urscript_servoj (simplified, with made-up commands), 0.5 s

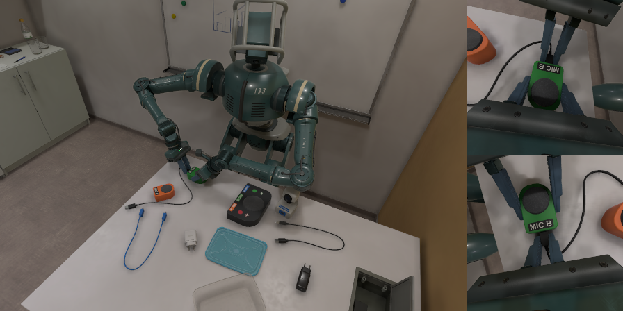R joints 48 71 -72 131 -103 59 -30, 317 -184 24, 4 42 -90, 100 -9 1, 15. L joints 59 20 -89 108 -113 48 -11, 323 -120 24, -7 -67 -74, -100 10 0, 56. Torso joints 240. Base. Camera 1086 403 907, -70 -32 -64, -44 90 3
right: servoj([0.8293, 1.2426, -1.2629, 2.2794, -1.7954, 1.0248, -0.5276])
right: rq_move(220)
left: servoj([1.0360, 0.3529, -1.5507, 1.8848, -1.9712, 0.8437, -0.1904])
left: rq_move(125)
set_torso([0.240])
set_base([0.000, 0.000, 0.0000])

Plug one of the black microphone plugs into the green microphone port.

right: servoj([0.8314, 1.2382, -1.2638, 2.2757, -1.8000, 1.0357, -0.5222])
right: rq_move(192)
left: servoj([1.0356, 0.3537, -1.5511, 1.8794, -1.9664, 0.8418, -0.2003])
left: rq_move(92)
set_base([0.000, 0.000, 0.0001])
